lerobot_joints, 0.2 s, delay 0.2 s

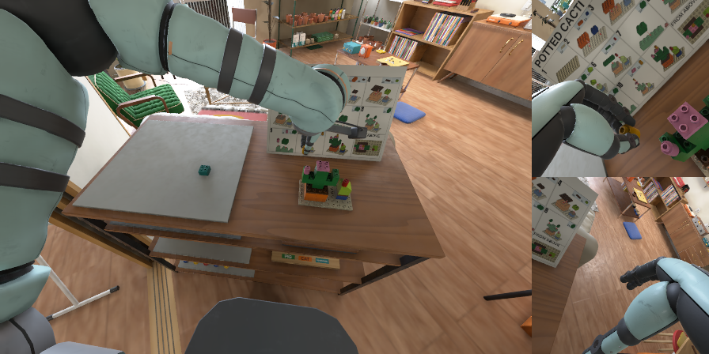R joints 112 97 -66 107 -133 124 -165, 448 -369 377, -8 3 -100, 90 -42 -8, 81, tips 13 -10 103, 18 89 104, 3 90 105. L joints 126 32 -101 99 101 -78 119, 505 -45 184, 0 1 -100, -100 2 0, 8, tips 13 -29 104, 21 -48 105, 5 -50 105. Torso joints 230. Base. Head 7 43. Camera 148 8 498, 62 9 -78, 12 -99 -2
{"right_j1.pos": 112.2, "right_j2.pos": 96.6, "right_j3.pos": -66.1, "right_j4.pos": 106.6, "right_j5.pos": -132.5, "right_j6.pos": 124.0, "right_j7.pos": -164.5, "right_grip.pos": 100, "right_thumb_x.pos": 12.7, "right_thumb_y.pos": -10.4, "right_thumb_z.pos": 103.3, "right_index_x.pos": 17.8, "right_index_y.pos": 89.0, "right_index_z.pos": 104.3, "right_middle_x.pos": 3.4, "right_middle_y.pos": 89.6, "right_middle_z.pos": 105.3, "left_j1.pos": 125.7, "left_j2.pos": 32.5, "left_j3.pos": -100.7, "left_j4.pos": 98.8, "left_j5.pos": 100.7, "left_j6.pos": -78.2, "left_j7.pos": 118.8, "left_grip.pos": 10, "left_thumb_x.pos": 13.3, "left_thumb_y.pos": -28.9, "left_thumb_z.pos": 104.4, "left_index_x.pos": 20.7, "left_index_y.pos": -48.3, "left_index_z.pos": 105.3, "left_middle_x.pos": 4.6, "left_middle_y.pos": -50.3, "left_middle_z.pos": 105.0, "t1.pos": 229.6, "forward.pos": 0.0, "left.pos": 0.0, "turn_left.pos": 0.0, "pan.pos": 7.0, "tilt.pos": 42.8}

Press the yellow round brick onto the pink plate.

{"right_j1.pos": 112.3, "right_j2.pos": 96.4, "right_j3.pos": -66.1, "right_j4.pos": 106.6, "right_j5.pos": -132.6, "right_j6.pos": 124.1, "right_j7.pos": -164.4, "right_grip.pos": 100, "right_thumb_x.pos": 12.6, "right_thumb_y.pos": -10.3, "right_thumb_z.pos": 103.3, "right_index_x.pos": 17.8, "right_index_y.pos": 89.0, "right_index_z.pos": 104.3, "right_middle_x.pos": 3.4, "right_middle_y.pos": 89.6, "right_middle_z.pos": 105.3, "left_j1.pos": 125.6, "left_j2.pos": 22.2, "left_j3.pos": -99.2, "left_j4.pos": 88.8, "left_j5.pos": 102.6, "left_j6.pos": -79.0, "left_j7.pos": 118.9, "left_grip.pos": 0, "left_thumb_x.pos": 14.7, "left_thumb_y.pos": -39.0, "left_thumb_z.pos": 101.5, "left_index_x.pos": 19.3, "left_index_y.pos": -42.7, "left_index_z.pos": 103.3, "left_middle_x.pos": 4.6, "left_middle_y.pos": -46.1, "left_middle_z.pos": 103.1, "t1.pos": 229.5, "forward.pos": 0.0, "left.pos": 0.0, "turn_left.pos": 0.0, "pan.pos": 7.0, "tilt.pos": 42.8}
